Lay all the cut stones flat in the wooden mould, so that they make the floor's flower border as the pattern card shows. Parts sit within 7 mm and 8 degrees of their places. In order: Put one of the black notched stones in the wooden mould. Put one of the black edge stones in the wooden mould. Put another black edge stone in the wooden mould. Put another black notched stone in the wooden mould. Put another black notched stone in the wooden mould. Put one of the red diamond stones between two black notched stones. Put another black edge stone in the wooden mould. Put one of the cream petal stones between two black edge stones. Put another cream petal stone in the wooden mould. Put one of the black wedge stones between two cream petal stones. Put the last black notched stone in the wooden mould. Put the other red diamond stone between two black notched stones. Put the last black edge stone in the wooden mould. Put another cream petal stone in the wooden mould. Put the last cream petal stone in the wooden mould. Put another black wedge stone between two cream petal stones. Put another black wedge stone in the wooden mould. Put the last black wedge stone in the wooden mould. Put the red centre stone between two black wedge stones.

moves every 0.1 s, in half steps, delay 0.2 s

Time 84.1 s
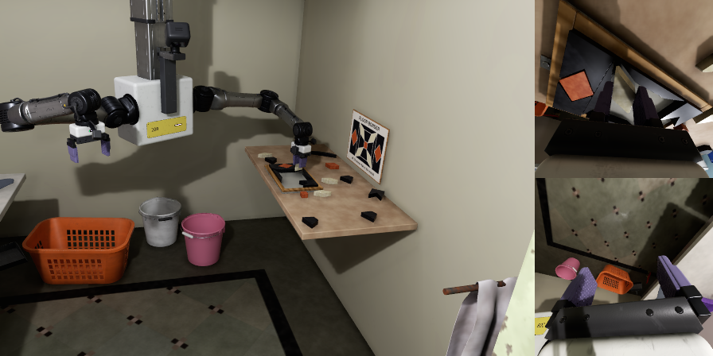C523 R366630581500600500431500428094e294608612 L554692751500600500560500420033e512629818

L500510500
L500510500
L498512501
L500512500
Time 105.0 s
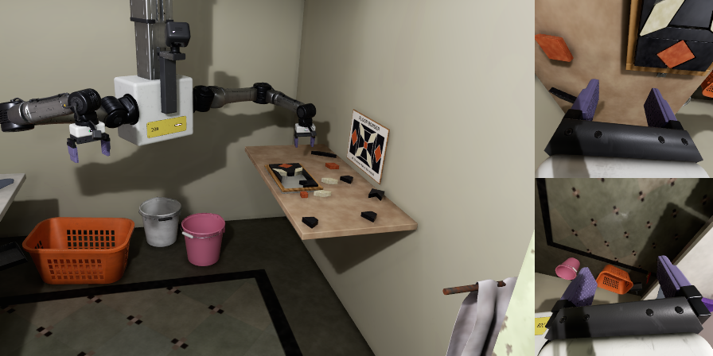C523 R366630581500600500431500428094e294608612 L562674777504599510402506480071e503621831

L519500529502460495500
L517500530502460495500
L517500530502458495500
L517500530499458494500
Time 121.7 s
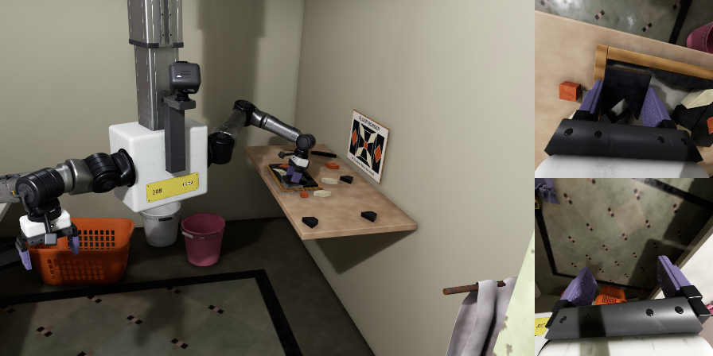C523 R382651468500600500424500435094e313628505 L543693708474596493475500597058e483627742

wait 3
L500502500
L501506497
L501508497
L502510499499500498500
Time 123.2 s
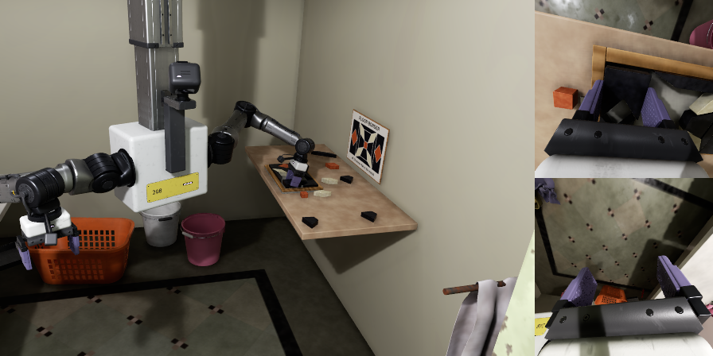C523 R382651468500600500424500435094e313628505 L542698707474596493475500597058e483628742

L499502498500500500510e498506501
L500502500500500500506e500502500
hold
hold
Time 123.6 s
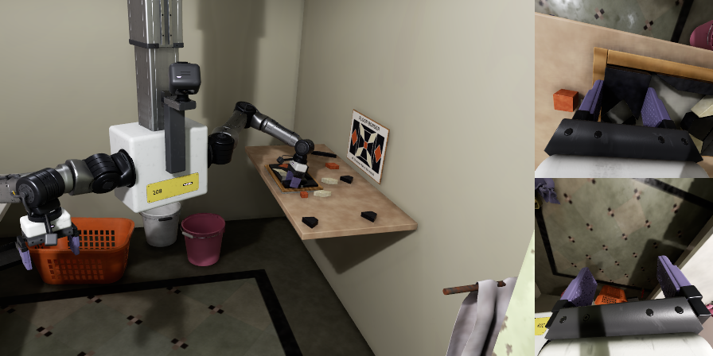C523 R382651468500600500424500435094e313628505 L542699707475596493475500597058e483629742

hold
hold
hold
hold
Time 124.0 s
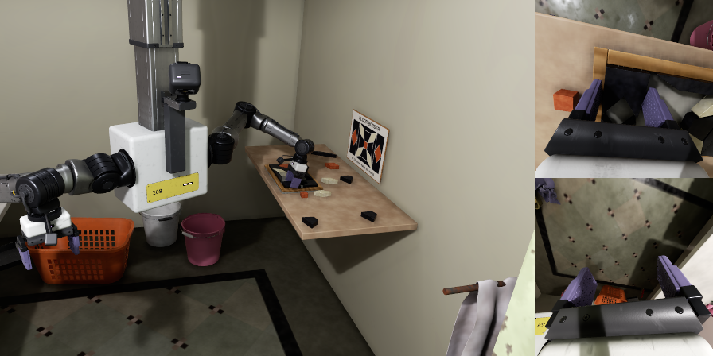C523 R382651468500600500424500435094e313628505 L542699707474596493475500597064e483629742

L500484500
L502472499500498500500
L511468495504488500500
L523472488507476501494
L547478478508468499500e540502492
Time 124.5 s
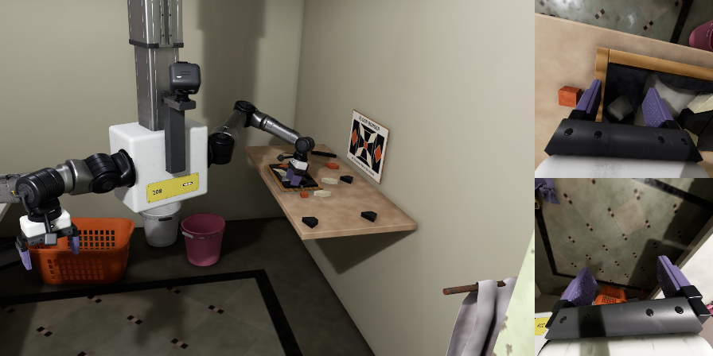C523 R382651468500600500424500435094e313628505 L543694706475597493472499596064e483627742

L565486470510464498500e557506486
L575494466511462495500e568510482
L576498465511462495500
L576500465509462496500
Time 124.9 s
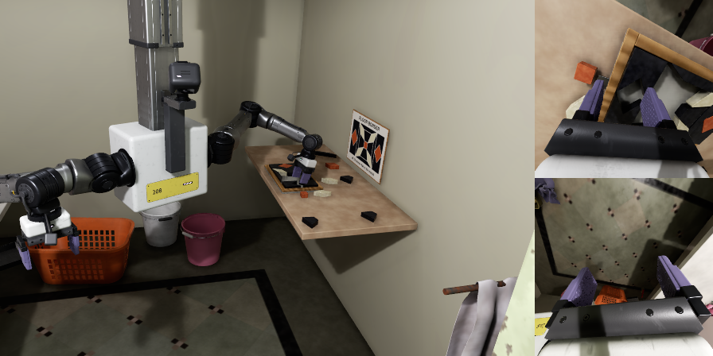C523 R382651468500600500424500435094e313628505 L555691701477597494449493586058e494628740

L576502465509462496500
L576500465508460494500
L576500465508460494500
L575500466508462494500
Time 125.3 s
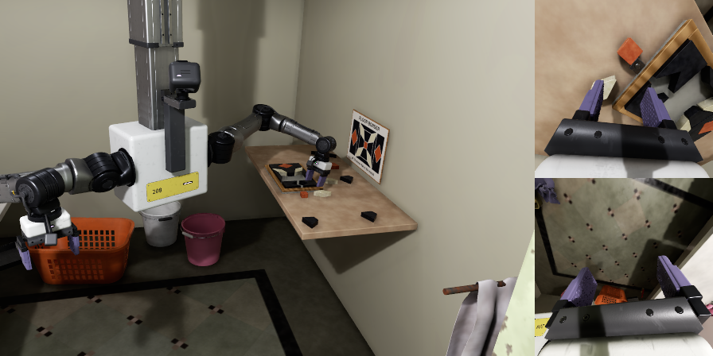C523 R382651468500600500424500435094e313628505 L571691694482598495427490568058e508630734

L575500466508462494500
L575500466508462494500
L576500465507462495500
L576500465507462495500
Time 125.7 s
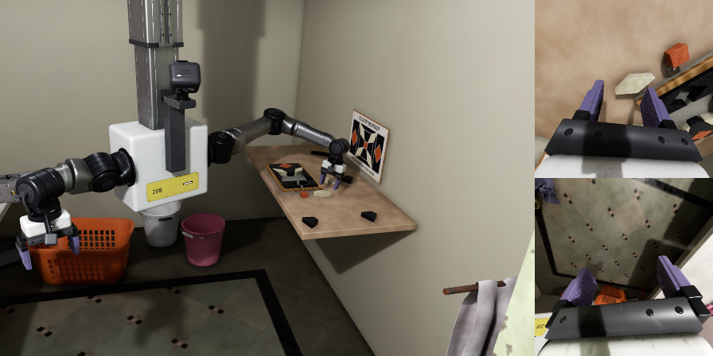C523 R382651468500600500424500435094e313628505 L586691687487599496411490544058e521632726

L576500465507460495500
L575500466506460493500
L575500466506460493500
L575500466506462493500
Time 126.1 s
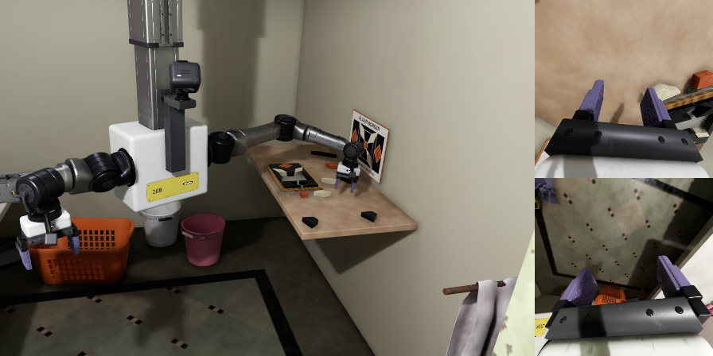C523 R382651468500600500424500435094e313628505 L602691679491600497402491517058e533636716

L576500465504462494500
L576502465503460492500
L575504466503460492500
L569508468504462494500
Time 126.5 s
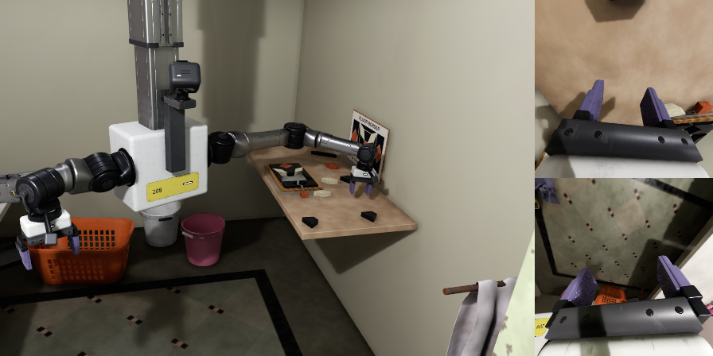C523 R382651468500600500424500435094e313628505 L617691672495600498401495489058e543641702

L562512473504464494500
L548514479502466495500
L529514487500472496500
L514510496501484497500
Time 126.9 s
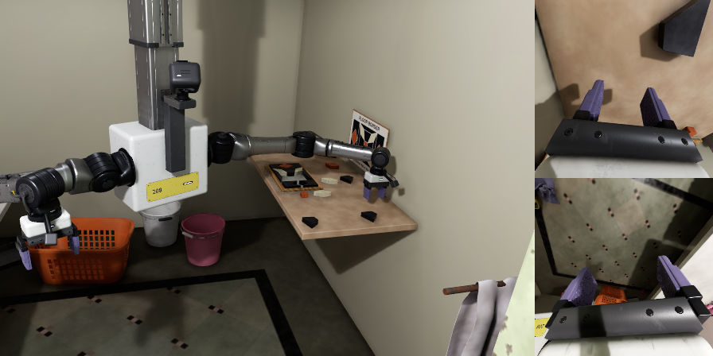C523 R382651468500600500424500435094e313628505 L630693667499600499407499463058e551645687

L504504500502494499500
hold
hold
hold
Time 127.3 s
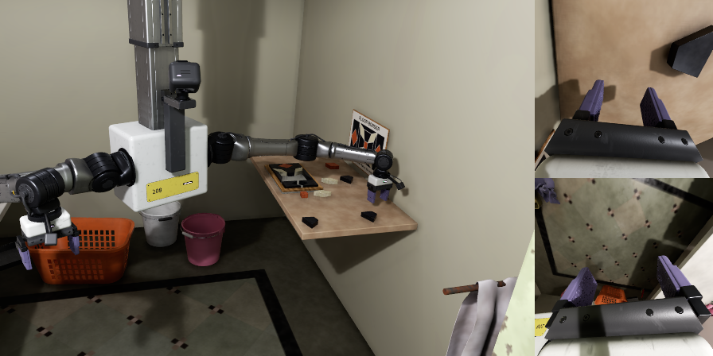C523 R382651468500600500424500435094e313628505 L632695666500600500410500456058e552646684

B496502500
B489505500
B480510500
B472514500
B464518500
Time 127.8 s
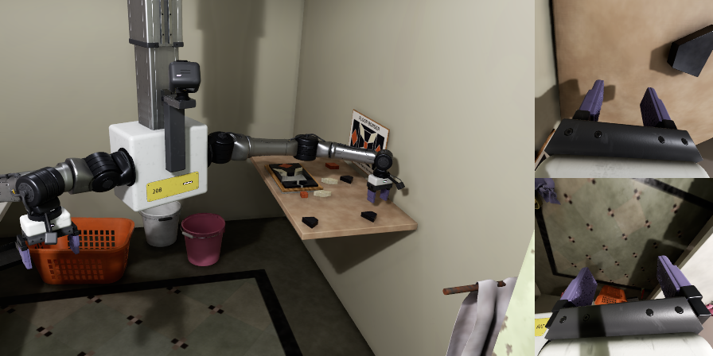C523 R382650470500600500424500435094e312628509 L631695668500600500410500457058e551646689

B457521500
B451524500
B446526500
B442529500
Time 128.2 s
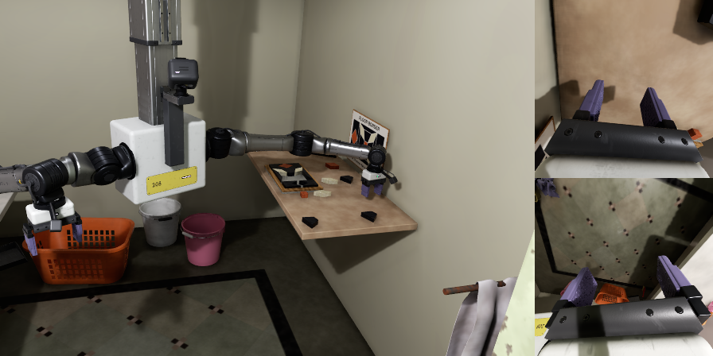C523 R377651487500600500424500435094e307628528 L627695685500600500410500457058e546646707

B438531500
B435532500
B433532500
B434532500
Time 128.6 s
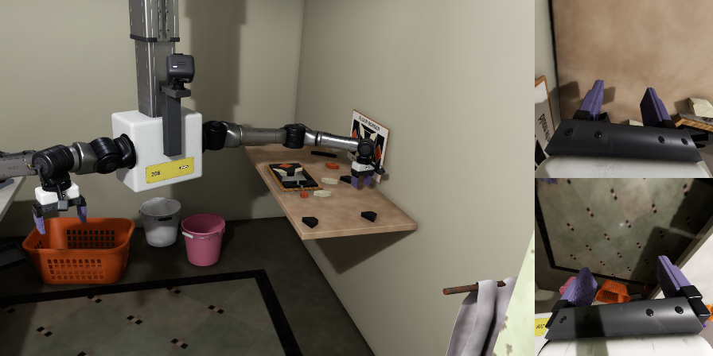C523 R371651514500600500424500435094e300628555 L620695712500600500410500457058e539646734

B434532500
B436532500
B439531500
B442528500
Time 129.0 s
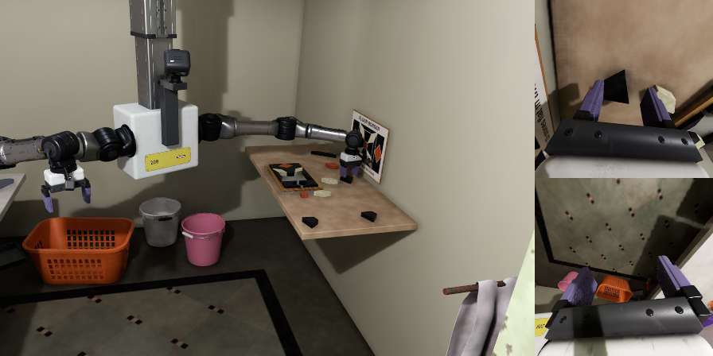C523 R362651543500600500424500435094e293628584 L612695741500600500410500457058e531646763

B447525500
B453524500
B459521500
B466516500
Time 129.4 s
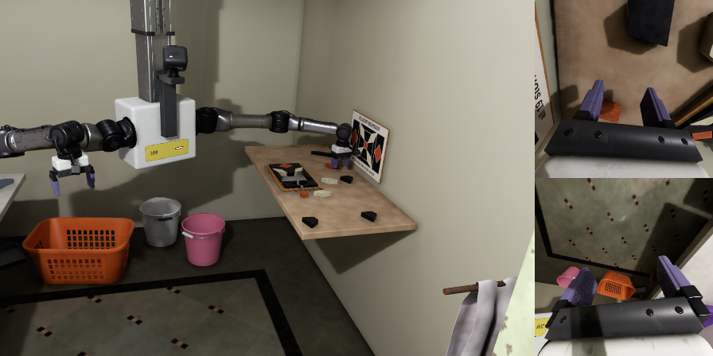C523 R356651569500600500424500435094e287628608 L605695767500600500410500457058e525646787

B474512500
B482509500
B490505500
hold
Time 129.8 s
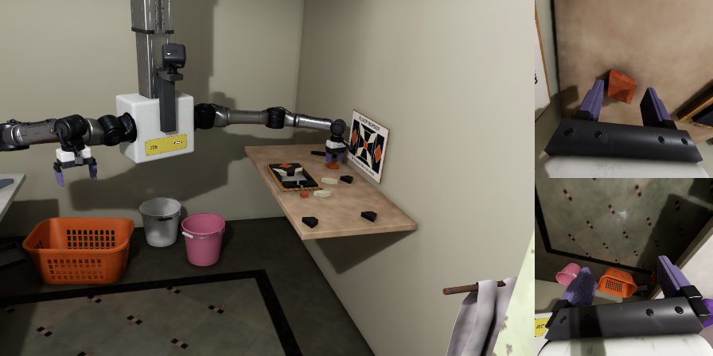C523 R352651583500600500424500435094e283628621 L601695781500600500410500457058e522646800

hold
hold
hold
hold
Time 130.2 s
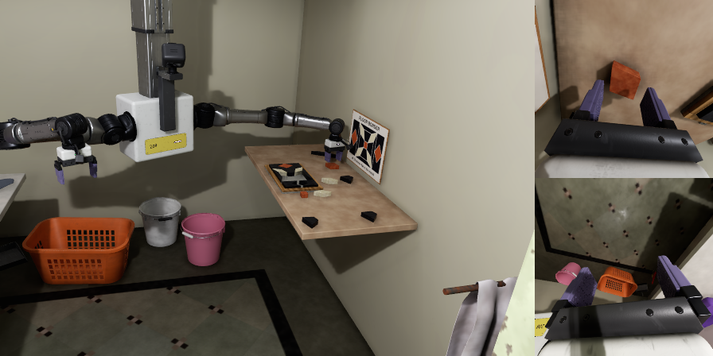C523 R352651584500600500424500435094e283628621 L601695782500600500410500457058e522646800

hold
hold
hold
L502512499
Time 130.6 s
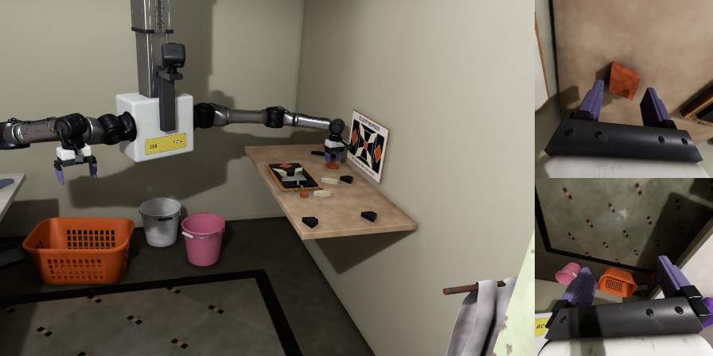C523 R352651584500600500424500435094e283628621 L601695782500600500410500457058e522646800

L503522501500502500500
L503528501
L500526500
L500518500
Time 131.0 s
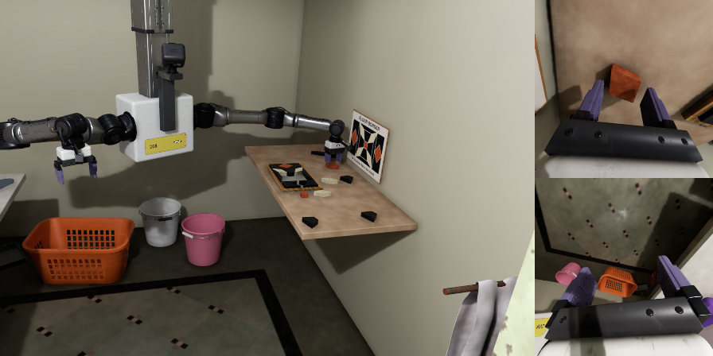C523 R352651584500600500424500435094e283628621 L602698782500600500410500457058e522647799

L500510500500500500479
hold
L500498500
hold
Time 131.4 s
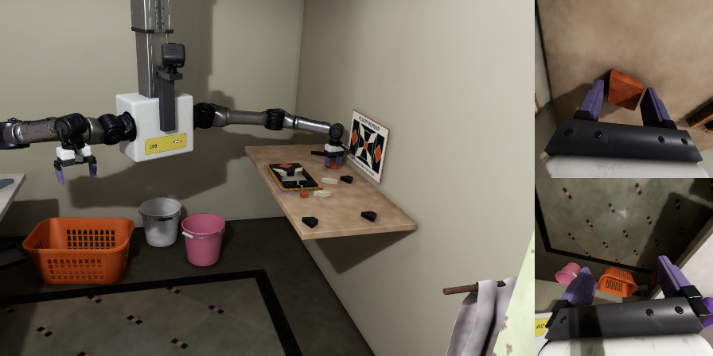C523 R352651584500600500424500435094e283628621 L602701782500600500410500457058e522648799

hold
hold
hold
hold
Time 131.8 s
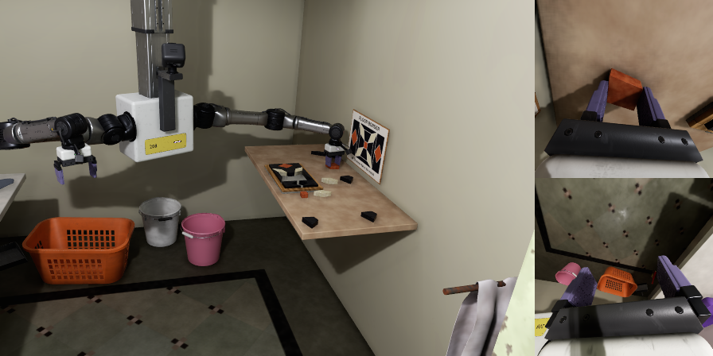C523 R352651584500600500424500435094e283628621 L602701782500600500410500457046e522648799

hold
L500486500
L499470498
L493454488500496500500
L481450471500490500500
L462456442500482500500
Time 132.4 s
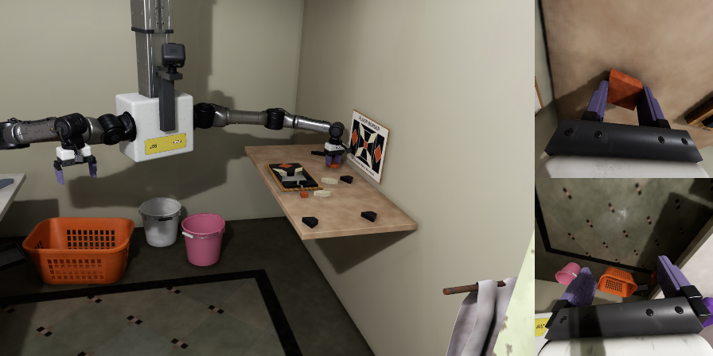C523 R352651584500600500424500435094e283628621 L601697782500600500410500457046e522646800

L444468420500476500500
L436484406500474500500
L435496404499474503500
L437500403499472503500
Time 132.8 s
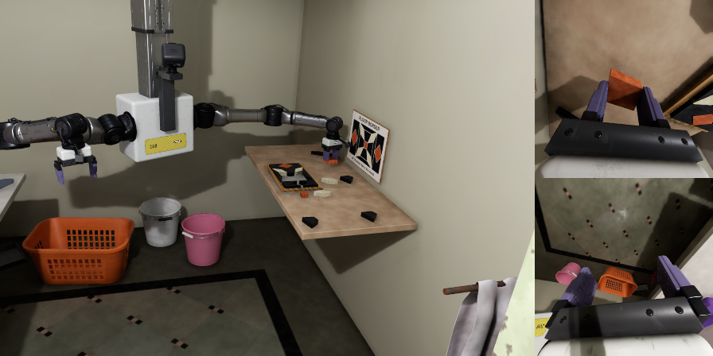C523 R352651584500600500424500435094e283628621 L593689769501600500416501445046e519644806

L437500403498472501500
L434500402500472500500e505500487
L434502402500472500500e508500479
L436500401498472501500
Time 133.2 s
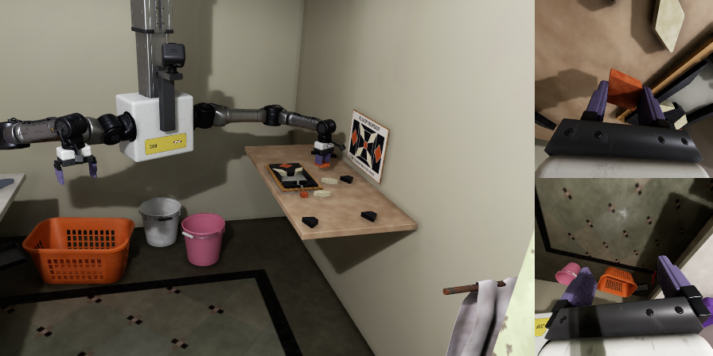C523 R352651584500600500424500435094e283628621 L580688750501600500428501430046e520645805

L437500403499472503500
L435500404499474503500
L436504406500474500500
L441508412500474500500
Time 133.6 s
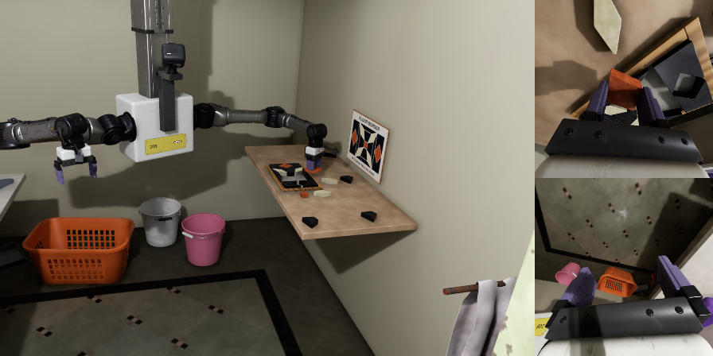C523 R352651584500600500424500435094e283628621 L566689730500600500444500417046e523646797

L449510422500478500500
L463512444500484500500
L477512466500490500500
L489508485
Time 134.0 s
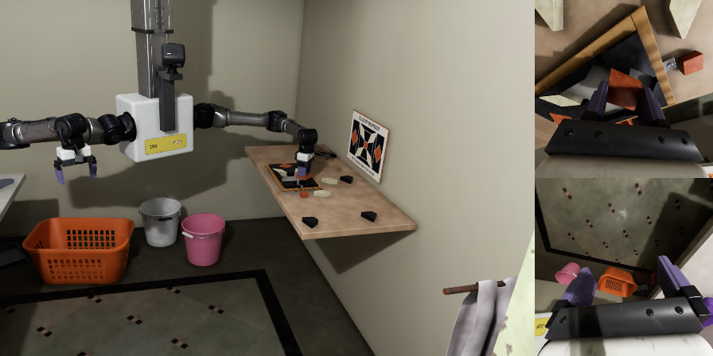C523 R352651584500600500424500435094e283628621 L555690713501600500458500409046e525649788

L498504494498498501500
L499500498
hold
hold
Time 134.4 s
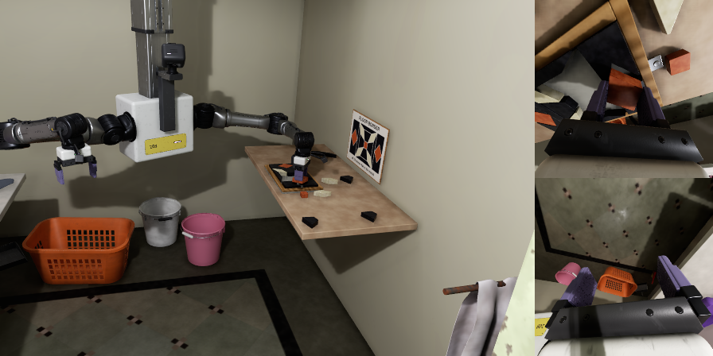C523 R352651584500600500424500435094e283628621 L553692710500600500462500408046e525650787

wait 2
L502500499
L502504499501500502500
L501508497
L499510498
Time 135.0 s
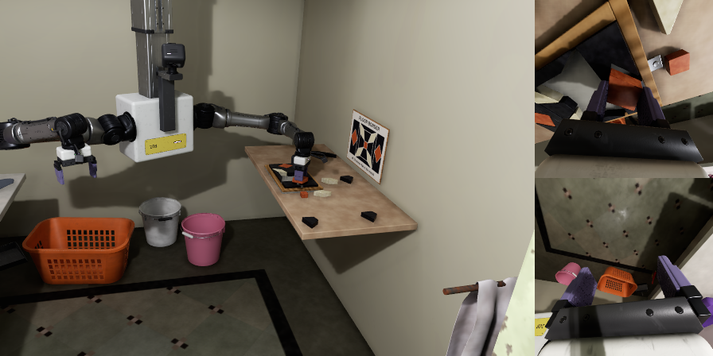C523 R352651584500600500424500435094e283628621 L553692709500600500462500408046e525650786

L500512500
L500512500e500498500
L501512502e500498500
L500510500e500498500
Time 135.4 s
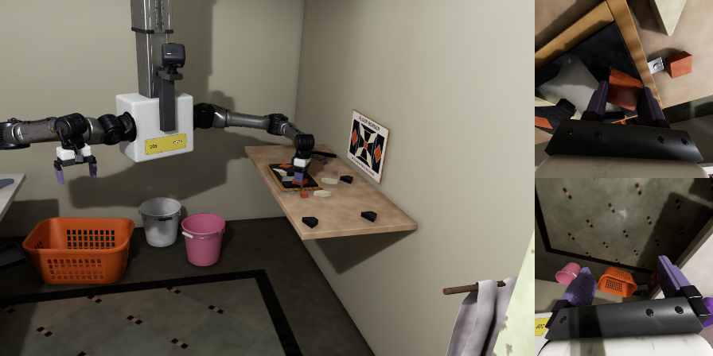C523 R352651584500600500424500435094e283628621 L553695709499600500462500408046e525651786

L500510500
L500508500
L500508500500500500510
L500504500500500500506
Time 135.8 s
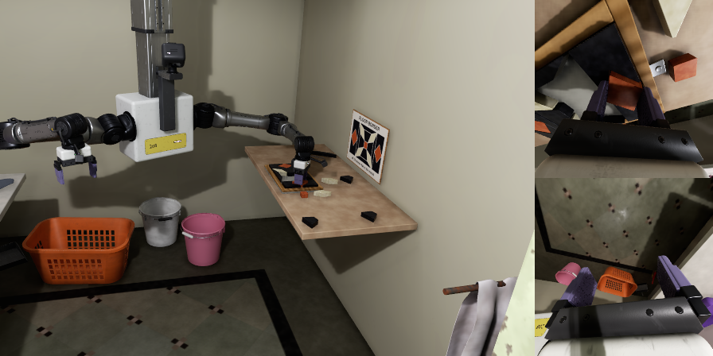C523 R352651584500600500424500435094e283628621 L553697709499600500462500408046e525651786

hold
hold
hold
hold
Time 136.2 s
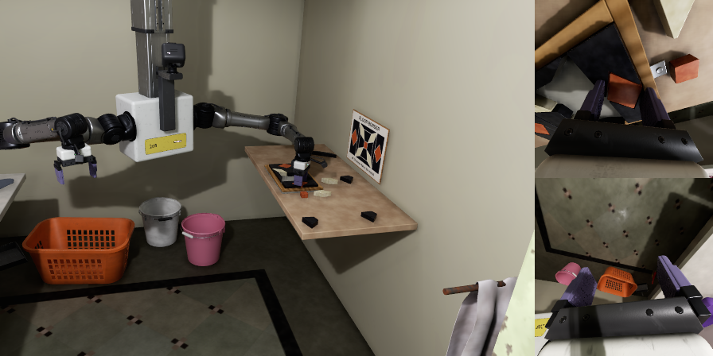C523 R352651584500600500424500435094e283628621 L553697709499600500462500408052e525651786

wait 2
L506484515
L512468532500500500478
L525466563500498500500
L533476588
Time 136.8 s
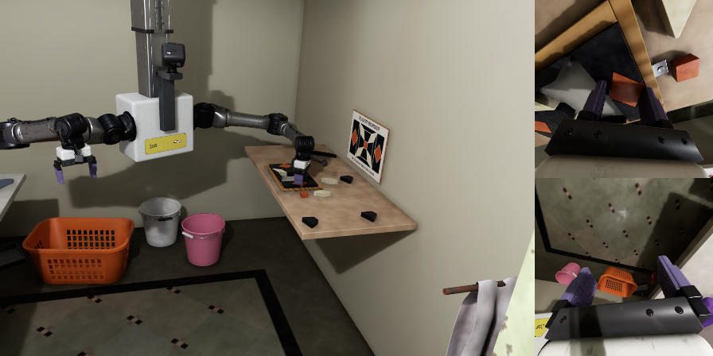C523 R352651584500600500424500435094e283628621 L554693713499600500462500408052e525650789

L537490602500498500500
L537498602500498500500
L537500602
L539498601502498499500
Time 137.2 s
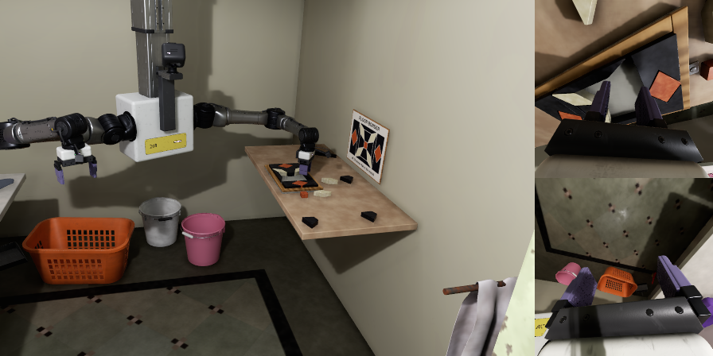C523 R352651584500600500424500435094e283628621 L561691731499600500463499407031e521646802

L537500602502498499500
L536502600
L537500602500498500500
L539500601
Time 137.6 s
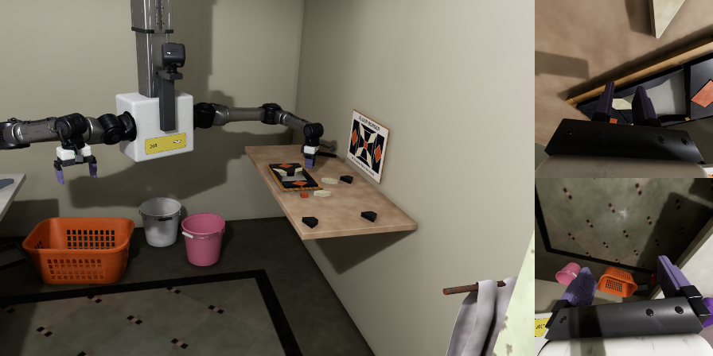C523 R352651584500600500424500435094e283628621 L569691755500600500464500407030e515643814

L538500599499498498500
L536500600499496498500
L537500602
L537500602
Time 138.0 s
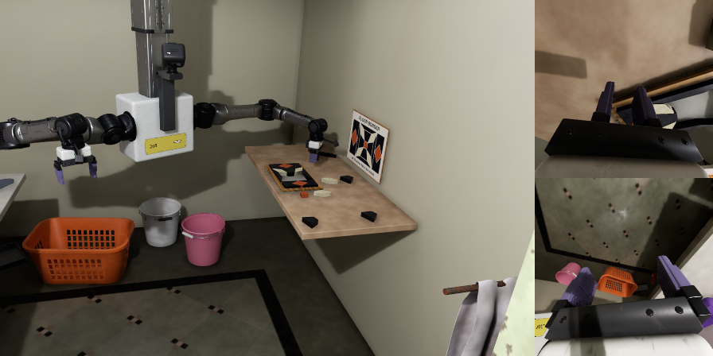C523 R352651584500600500424500435094e283628621 L576691773500600500466500406030e511640822

L539498601502498499500
L536498600
L536500600
L536502600500498500500
